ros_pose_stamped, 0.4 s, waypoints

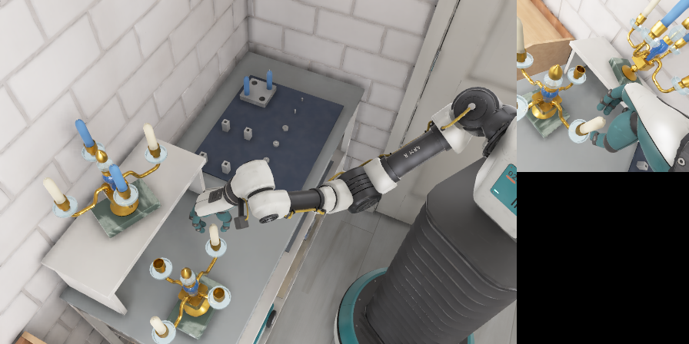R 622 -372 262, 5 4 -100, 80 -60 2, 37, tips 15 20 125, 24 73 125, 6 73 125, -10 41 65, -21 39 59. Base. Camera 799 157 1272, -29 -50 -82, -85 52 -1
pose: {position: {x: 0.6217, y: -0.3715, z: 0.2615}, orientation: {x: -0.894, y: -0.446, z: -0.033, w: 0.007}}
gripper: {position: 0.0375}
thumb: {thumb_x: 0.0150, thumb_y: 0.0204, thumb_z: 0.1245}
index: {index_x: 0.0241, index_y: 0.0729, index_z: 0.1254}
middle: {middle_x: 0.0064, middle_y: 0.0729, middle_z: 0.1250}
ring: {ring_x: -0.0103, ring_y: 0.0407, ring_z: 0.0652}
little: {little_x: -0.0213, little_y: 0.0395, little_z: 0.0589}
base: {forward: 0.0000, left: 0.0000, turn_left: 0.000}

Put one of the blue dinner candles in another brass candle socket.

pose: {position: {x: 0.6189, y: -0.3947, z: 0.2992}, orientation: {x: -0.894, y: -0.446, z: -0.033, w: 0.007}}
gripper: {position: 0.0373}
thumb: {thumb_x: 0.0152, thumb_y: 0.0202, thumb_z: 0.1239}
index: {index_x: 0.0242, index_y: 0.0731, index_z: 0.1254}
middle: {middle_x: 0.0064, middle_y: 0.0728, middle_z: 0.1251}
little: {little_x: -0.0211, little_y: 0.0395, little_z: 0.0594}
base: {forward: -0.0001, left: 0.0002, turn_left: 0.001}
